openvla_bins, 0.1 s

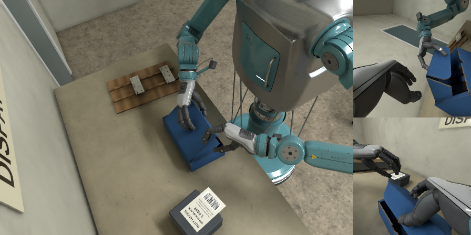R 70 8 936, 44 80 41, -61 60 -52, 60, tips 17 8 125, 22 83 126, 5 84 126. L 109 81 834, -64 41 64, 66 72 20, 27, tips 15 -26 124, 21 -68 125, 4 -68 125. Base. Camera 902, -9 -56 -82

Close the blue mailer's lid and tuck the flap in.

130 129 131 123 124 131 153 128 128 128 128 128 128 128 128 128 132 132 121 130 118 120 65 128 127 128 128 128 128 128 128 128 128 128 128
